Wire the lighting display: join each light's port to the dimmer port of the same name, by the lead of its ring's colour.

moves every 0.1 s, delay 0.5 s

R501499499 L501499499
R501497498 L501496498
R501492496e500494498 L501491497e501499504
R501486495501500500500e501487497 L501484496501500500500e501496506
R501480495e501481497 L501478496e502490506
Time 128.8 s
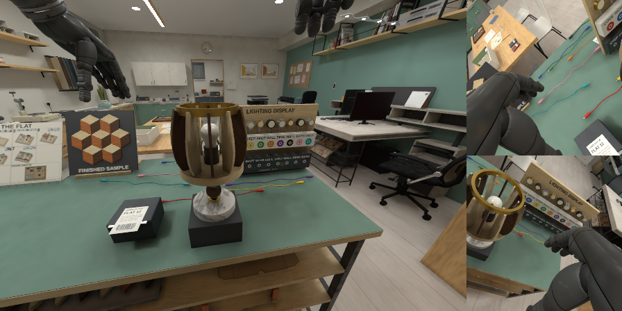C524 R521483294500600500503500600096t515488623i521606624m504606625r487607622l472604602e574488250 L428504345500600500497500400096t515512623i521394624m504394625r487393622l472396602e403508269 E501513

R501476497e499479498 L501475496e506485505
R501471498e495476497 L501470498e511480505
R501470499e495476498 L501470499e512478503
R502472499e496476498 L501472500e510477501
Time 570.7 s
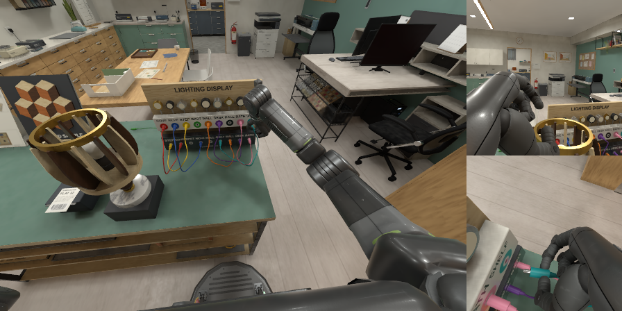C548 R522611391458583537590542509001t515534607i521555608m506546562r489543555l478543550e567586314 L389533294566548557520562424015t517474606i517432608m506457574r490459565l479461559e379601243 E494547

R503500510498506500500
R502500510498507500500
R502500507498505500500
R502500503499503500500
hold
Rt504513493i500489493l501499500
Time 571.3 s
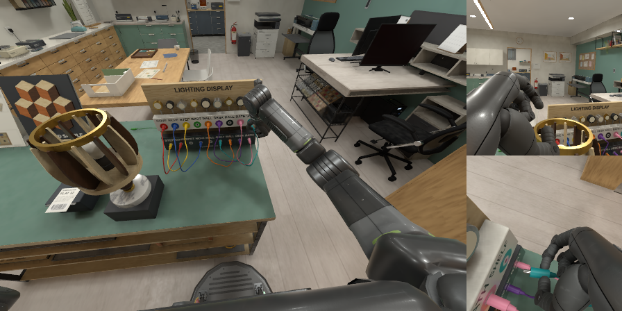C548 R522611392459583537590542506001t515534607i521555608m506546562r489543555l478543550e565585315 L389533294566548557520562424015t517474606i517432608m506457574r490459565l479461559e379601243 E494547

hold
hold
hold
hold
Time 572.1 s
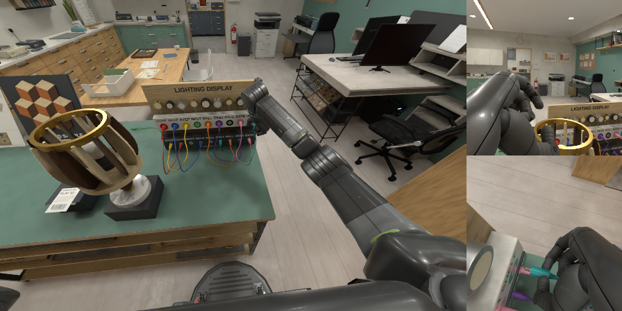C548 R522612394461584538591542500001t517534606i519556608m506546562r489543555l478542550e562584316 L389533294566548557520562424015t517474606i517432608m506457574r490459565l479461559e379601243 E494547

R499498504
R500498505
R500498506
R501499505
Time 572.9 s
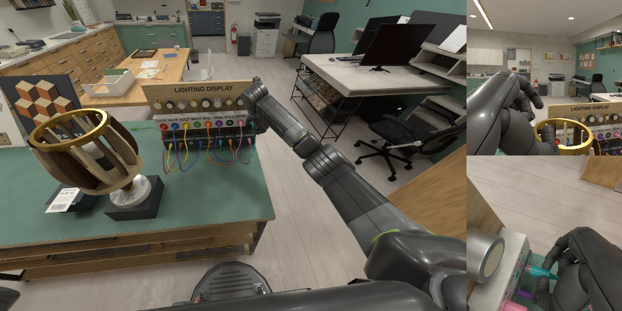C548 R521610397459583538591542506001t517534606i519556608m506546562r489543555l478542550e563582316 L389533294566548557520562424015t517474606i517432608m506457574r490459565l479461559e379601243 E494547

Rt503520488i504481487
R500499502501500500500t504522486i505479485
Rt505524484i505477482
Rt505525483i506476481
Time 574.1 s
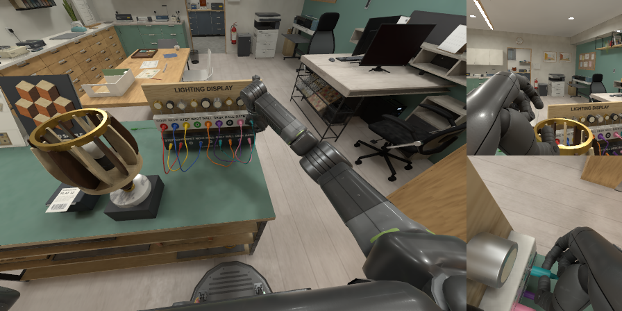C548 R521610399459583539591542505001t516535606i519556608m506546562r490543556l478541550e560581317 L389533294566548557520562424015t517474606i517432608m506457574r490459565l479461559e379601244 E494547

R498496508501500501500
hold
hold
R501498503501497500500
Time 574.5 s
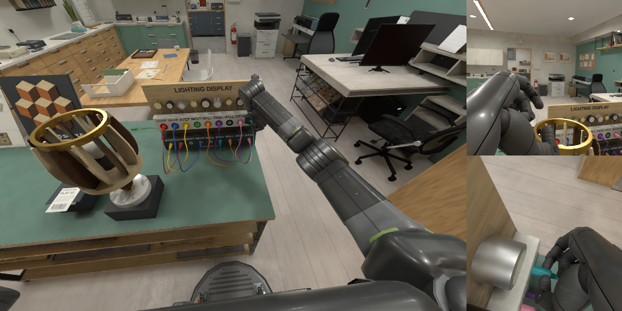C548 R520610401461583540591542502000t515536606i518557608m506546562r490543556l478541550e558579319 L389533294566548557520562424015t517474606i517432608m506457574r490459565l479461559e378601244 E494547

R502499498501496500500
R502499498500496500500
R502499498
hold
R501499499
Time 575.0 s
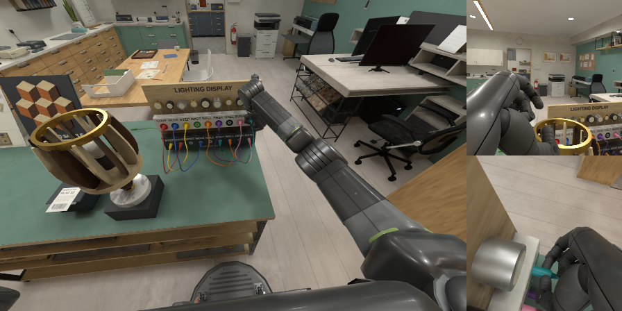C548 R520610401461583540591542502000t515536606i518557609m506546562r490543556l478541550e558579319 L389533294566548557520562424015t517474606i517432608m506457574r490459565l479461559e378601244 E494547

hold
Rt504521486i505479485r500500499
Rt503517489i504483488m500500499r500501498l500501499
R502499499t502513492i503486491
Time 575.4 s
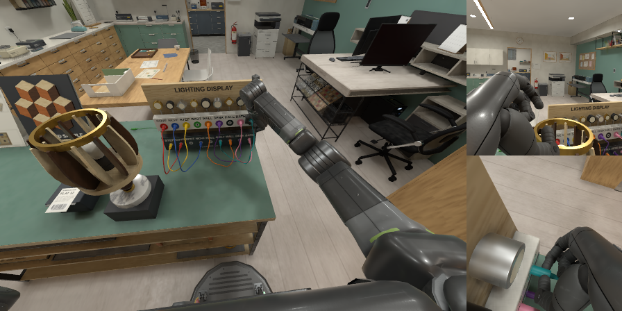C548 R520610400459583539591542505000t516536606i518556608m506546562r490543556l478541550e560581317 L389533294566548557520562424015t517474606i517432608m506457574r490459565l479461559e379601243 E494547

Rt502512493i503488492
Rl500500501
Rm500500501r500499501
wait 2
Rt500507497i501494497
Rt500501500i500499500m500500499r500501499
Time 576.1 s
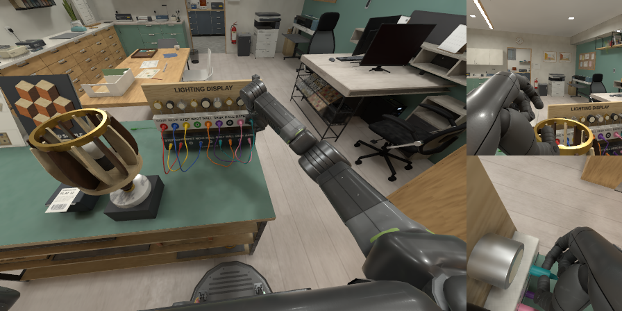C548 R521610400459583539591542506001t517535606i518556608m506546562r490543555l477542550e560581317 L389533294566548557520562424015t517474606i517432608m506457574r490459565l479461559e379601243 E494547

Rt500499500i500501500
Rt500498500i500501500
Rt500498499i500502499
Rt500497499i499503499m500500501
Rt500491499i499511499m500499505r500497503l500500502
Rt500491501m500500507r500497506l501499504
Rt500496501i499507500m500498509r500496506l501497506
Rm500499508r500499506l502496505
R501498499t501502500r500500504l501498504
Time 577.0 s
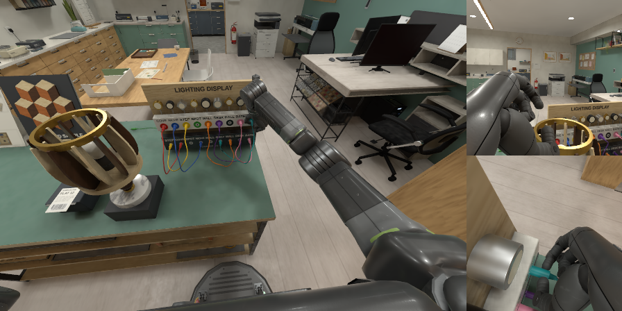C548 R521610400459583539591542506005t516532606i518558608m506546561r490544555l477542550e560581317 L389533294566548557520562424015t517474606i517432608m506457574r490459565l479461559e379601243 E494547

Rm500500503r500501503
R502493497501499499500r500500502
R502484493502496497500r500500502l500500502
R503472486504491494500
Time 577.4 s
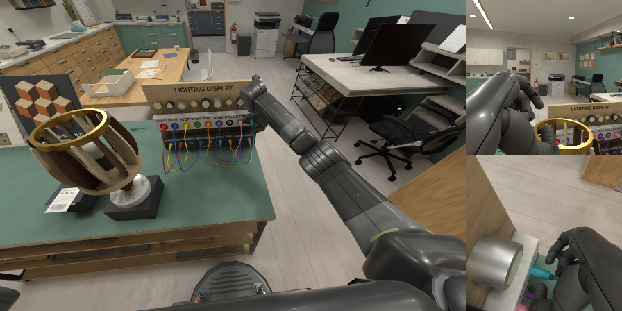C548 R521610400459583539591542506017t516524607i517568608m506544570r490540561l478540555e560581317 L389533294566548557520562424015t517474606i517432608m506457574r490459565l479461559e379601243 E494547

R505462477505487491500
R508457472507485490500e528493498
R509456470508485490500e529489498
R510456471508485491500
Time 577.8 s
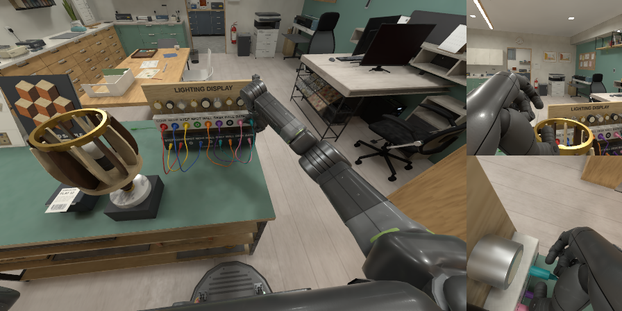C548 R521609399460583539591541507016t517526607i517568608m506544574r490540565l479539558e562580317 L389533294566548557521562424015t517474606i517432608m506457574r490459565l479461559e379601243 E494547

R510456471508485491500
R510456472509484492500
R510457472509484492500e528481496
R511458472509484493500e531479494
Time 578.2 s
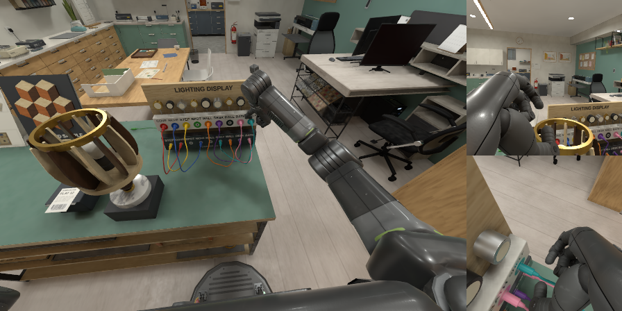C548 R523595391463584539592529525015t517526607i517568608m506544574r490540566l478539560e572578316 L389533294566548557520562424015t517474606i517432608m506457574r490459565l479461559e379601243 E494547

R511458472510484494500e528479493
R511458473510484494500
R511458474511484495500
R510459474511484496500
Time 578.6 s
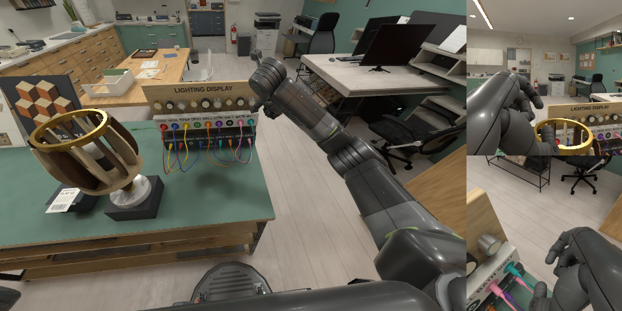C548 R526578380464584542587514547015t517526607i517568608m506544574r490540566l478539560e582573315 L389534294566548557520562424015t517474606i517432608m506457574r490459565l479461559e379602243 E494547

R510459474511484496500
R511459474511484496500
R511460474511484497500
R511459474511483498500e526488483
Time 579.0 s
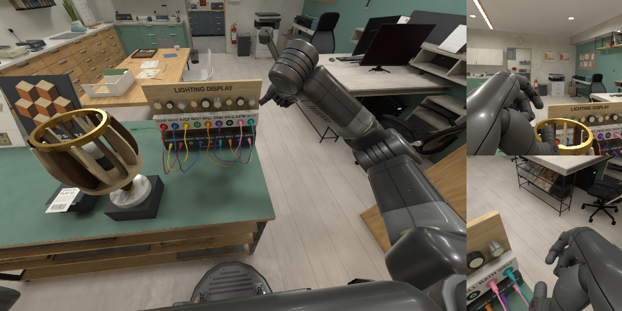C548 R530561369463581545576498565015t517526607i517568608m506544574r490540566l478539560e593566312 L389533294566548557520562424015t517474606i517432608m506457574r490459565l479461559e378601243 E494547

R511460475511483499500
R513462475511484500500
R517465474511484500500
R524474475511484500500
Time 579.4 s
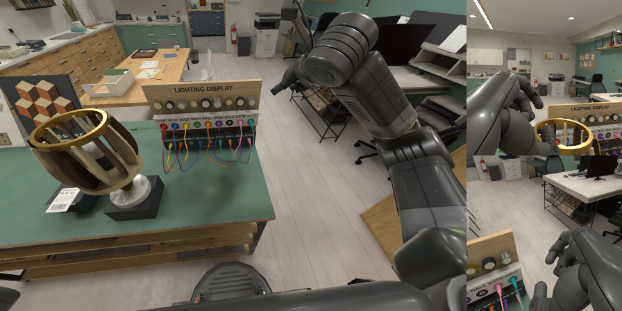C548 R533545359457576548559484579015t517526607i517568608m506544574r490540566l478539560e602561307 L389533294566548557520562424015t517474606i517432608m506457574r490459565l479461559e379601243 E494547

R533485477511483501500
R535496482509485501500
R529503488507488501500
R522506493506491501500
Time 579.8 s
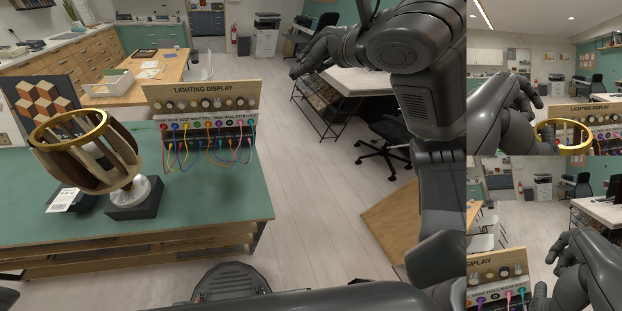C548 R537530349447569549540470586015t517526607i517568608m506544574r490540566l478539560e611558299 L389533294566548557520562424015t517474606i517432608m506457574r490459565l479461559e378601244 E494547

R517508497505492501500
R517509497505492501500e511516465
R520512498506490502500e496542485
R526516498507489502500e482563500
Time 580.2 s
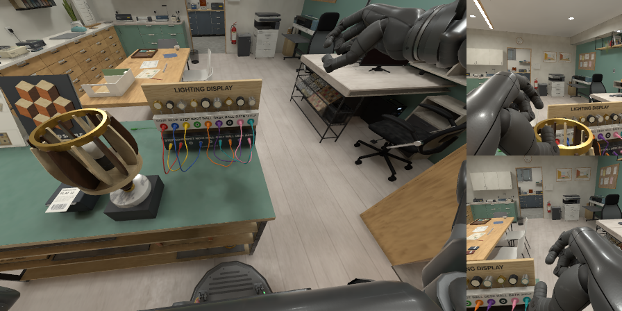C548 R548524341437563546522458588015t517526607i517568608m506544574r490540566l478539560e626563279 L389533294566548557520562424015t517474606i517432608m506457574r490459565l479461559e378601244 E494547

R532521498507487503500
R536523498508486503500
R535523497508485503500
R528518497507488502500
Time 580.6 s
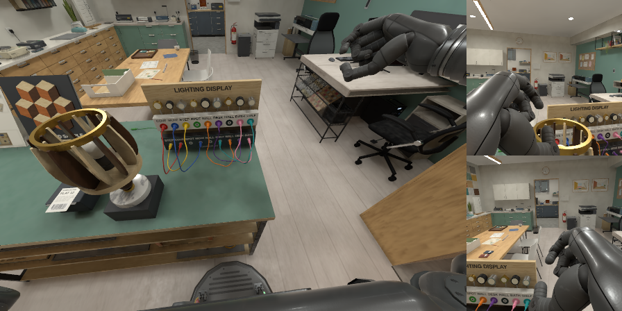C548 R555527339431559543512452587015t517526607i517568608m506544574r490540566l478539560e630571266 L389533294566548557520562424015t517474606i517432608m506457574r490459565l479461559e378601244 E494547

R517511497505492501500
R507505499
hold
hold
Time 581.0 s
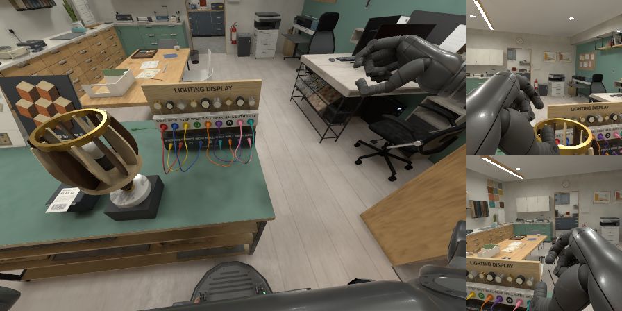C548 R567535337422551535500443582015t517526607i517568608m506544574r490540566l478539560e620595265 L389533294566548557520562424015t517474606i517432608m506457574r490459565l479461559e378601244 E494547

hold
hold
R500500502
R499500503
